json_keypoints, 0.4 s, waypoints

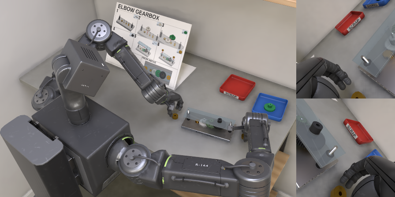R 532 -313 872, 0 1 -100, 86 51 0, 35, tips 13 16 104, 20 63 106, 5 63 106, -8 34 54, -18 33 50. L 457 -33 892, 1 -2 -100, -100 -2 -1, 35, tips 13 -15 104, 20 -63 105, 5 -63 105, -8 -34 54, -18 -33 48. Base. Camera -303 -671 1909, 51 52 -69, 66 -75 -8
{"right": {"points": [532.7, -314.2, 992.0, 508.8, -327.2, 872.0, 555.9, -299.3, 872.1], "thumb": [12.7, 15.5, 104.5], "index": [19.9, 63.1, 105.5], "middle": [5.2, 62.7, 105.6], "ring": [-8.2, 34.2, 53.8], "little": [-17.9, 33.2, 49.6]}, "left": {"points": [455.5, -30.7, 1011.6, 429.0, -33.5, 891.4, 484.1, -32.3, 891.9], "thumb": [12.6, -15.2, 104.5], "index": [19.7, -62.9, 105.2], "middle": [5.3, -63.0, 105.2], "ring": [-8.3, -34.2, 54.3], "little": [-18.5, -33.1, 47.7]}, "base": [0.0, 0.0, 0.000]}

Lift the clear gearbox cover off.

{"right": {"points": [533.2, -316.7, 1029.2, 513.5, -328.9, 909.2, 552.8, -302.9, 909.3], "thumb": [13.2, 22.3, 103.5], "index": [19.9, 59.3, 104.5], "middle": [5.2, 58.8, 104.1], "ring": [-8.2, 34.2, 54.5], "little": [-17.7, 33.1, 49.8]}, "left": {"points": [464.7, -59.4, 1067.8, 424.6, -81.5, 948.3, 512.4, -68.1, 949.3], "thumb": [12.6, 1.7, 104.6], "index": [19.7, -80.3, 105.3], "middle": [5.3, -80.4, 105.3], "ring": [-8.3, -34.1, 54.5], "little": [-18.1, -33.0, 49.6]}, "base": [0.1, 0.0, 0.000]}
